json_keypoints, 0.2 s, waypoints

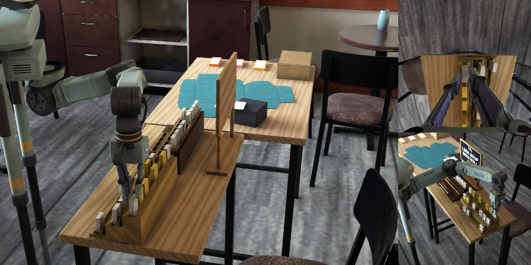R 472 -578 152, 0 0 -100, -91 41 0, 19. Base. Camera 438 -1716 852, 16 89 -43, 98 -18 0
{"arm": {"points": [471.9, -577.9, 272.0, 489.7, -585.9, 152.0, 454.5, -570.3, 151.9]}, "base": [0.0, 0.0, 0.000]}

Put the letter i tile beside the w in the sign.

{"arm": {"points": [472.0, -577.9, 259.0, 489.7, -585.9, 139.0, 454.5, -570.3, 139.0]}}
